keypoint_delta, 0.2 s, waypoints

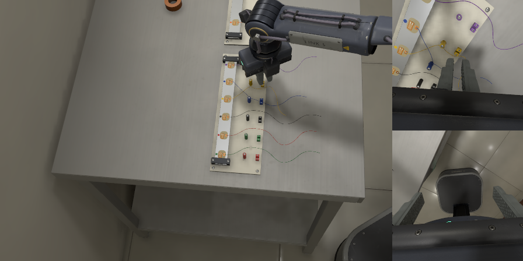R 375 833 605, 0 100 0, 88 0 48, 110. L 51 994 589, 0 100 0, 93 0 36, 12. Camera 1898, -11 90 41, 99 12 0

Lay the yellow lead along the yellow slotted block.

R501500500499500500499500500 L524507496495500504502499492
